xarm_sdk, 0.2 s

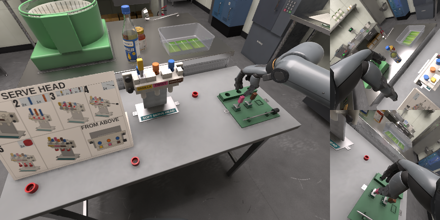R 597 -320 131, 0 1 -100, 93 37 0, 26, tips 17 26 124, 25 68 125, 6 68 125, -13 40 66. L 577 193 484, 0 0 -100, -100 0 0, 96, tips 17 13 122, 29 -106 123, 6 -107 125, -18 -107 121. Base. Head 0 50. Camera 128 0 553, 65 0 -76, 0 -100 0
right.set_servo_cartesian([596.9, -320.1, 130.6, -179.9, -0.6, 111.4])
right.set_gripper_position(226)
right.move_thumb(16.9, 25.8, 123.7)
right.move_index(25.4, 67.8, 124.7)
right.move_middle(5.6, 67.9, 125.1)
right.move_ring(-13.1, 40.3, 66.3)
left.set_servo_cartesian([576.9, 193.1, 483.6, 180.0, -0.1, -90.1])
left.set_gripper_position(850)
left.move_thumb(16.9, 12.6, 122.0)
left.move_index(29.1, -106.0, 123.5)
left.move_middle(5.6, -106.9, 124.6)
left.move_ring(-18.0, -107.0, 121.0)
base.move(0.0, 0.0, 0.0)
head.move(-0.1, 49.5)

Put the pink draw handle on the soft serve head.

right.set_servo_cartesian([597.1, -334.2, 116.4, -179.9, -0.6, 111.9])
right.set_gripper_position(231)
right.move_thumb(17.0, 25.4, 123.7)
right.move_index(25.5, 68.5, 124.7)
right.move_middle(5.6, 68.5, 125.1)
right.move_ring(-13.3, 40.2, 65.8)
left.set_servo_cartesian([576.6, 193.4, 483.8, 180.0, -0.1, -90.1])
